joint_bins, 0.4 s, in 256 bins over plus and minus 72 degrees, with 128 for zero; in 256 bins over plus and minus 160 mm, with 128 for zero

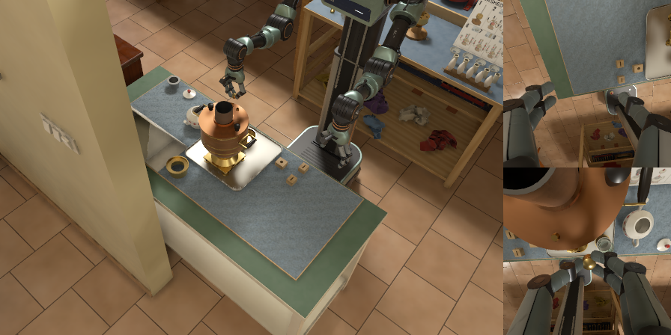R joints 41 -7 67 -6 -109 93, 613 -180 316, -1 -1 -100, 0 -100 1, 10, tips 0 -13 146, 12 13 147, -12 14 147. L joints 56 10 53 6 -108 68, 660 333 381, 1 1 -100, -27 -96 -1, 92, tips 0 55 145, 12 -55 146, -12 -54 147. Torso joints 928. Base. Camera 1684 742 1664, -48 -37 -80, -64 77 4

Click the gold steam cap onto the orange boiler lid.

145 121 100 126 138 135 0 128 129 127 128 127 127 128 127 127 128 128 129 128 128 128 186 128 128 128 128 128 128 128 128 128 128 128 128 128
